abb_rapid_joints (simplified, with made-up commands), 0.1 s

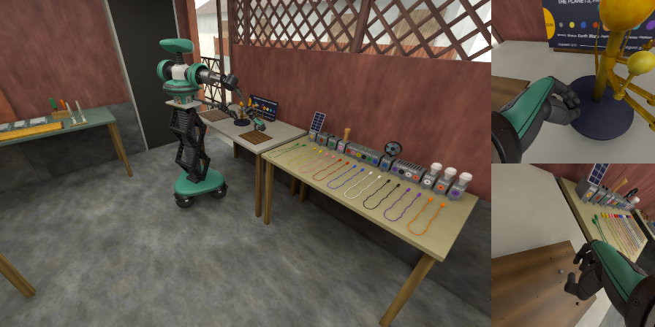R joints 20 92 -72 94 30 -42 117, 279 -614 865, -2 1 -100, 38 -92 -2, 10, tips 17 29 106, 18 65 108, 6 43 74, -10 40 66, -21 39 60. L joints 28 -8 -66 58 -18 -46 106, 454 -199 840, 14 -52 -84, -97 -26 0, 6, tips 15 -36 124, 24 -57 125, 6 -57 125, -10 -41 66, -22 -39 60. Torso joints 411. Base. Camera -1255 -1616 1659, 68 51 -53, 60 -80 -1
T_ROB_R: MoveAbsJ [20.3,91.5,-71.8,94.5,30.2,-42.2,116.8], v10, fine, tool0;
T_ROB_R: g_MoveTo 10.2;
T_ROB_R: Set_thumb [17.4,29.1,106.2];
T_ROB_R: Set_index [17.6,65.3,107.6];
T_ROB_R: Set_middle [6.4,43.1,73.7];
T_ROB_R: Set_ring [-10.0,40.2,66.0];
T_ROB_R: Set_little [-21.5,38.8,59.5];
T_ROB_L: MoveAbsJ [28.1,-8.1,-66.0,58.5,-17.7,-45.8,105.7], v10, fine, tool0;
T_ROB_L: g_MoveTo 6.1;
T_ROB_L: Set_thumb [14.8,-36.2,124.3];
T_ROB_L: Set_index [23.8,-57.3,125.4];
T_ROB_L: Set_middle [6.2,-57.4,125.1];
T_ROB_L: Set_ring [-9.8,-40.7,66.2];
T_ROB_L: Set_little [-21.6,-39.2,59.6];
Set_torso [411.1];
Set_base [0.0,0.0,0.0];

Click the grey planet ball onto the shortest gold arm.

T_ROB_R: MoveAbsJ [19.6,87.4,-72.2,90.3,27.7,-41.6,118.3], v200, fine, tool0;
T_ROB_R: g_MoveTo 10.4;
T_ROB_R: Set_thumb [17.4,28.9,107.1];
T_ROB_R: Set_index [17.3,65.3,107.5];
T_ROB_R: Set_middle [6.4,43.2,73.9];
T_ROB_R: Set_ring [-10.0,40.0,65.3];
T_ROB_R: Set_little [-20.8,38.9,59.4];
T_ROB_L: MoveAbsJ [28.1,-8.7,-66.0,55.9,-17.6,-44.7,106.1], v150, fine, tool0;
T_ROB_L: g_MoveTo 10.8;
T_ROB_L: Set_thumb [15.3,-36.1,125.0];
T_ROB_L: Set_index [24.1,-57.0,126.0];
T_ROB_L: Set_middle [6.3,-67.2,130.1];
T_ROB_L: Set_ring [-9.8,-40.7,66.3];
T_ROB_L: Set_little [-21.2,-39.2,60.1];
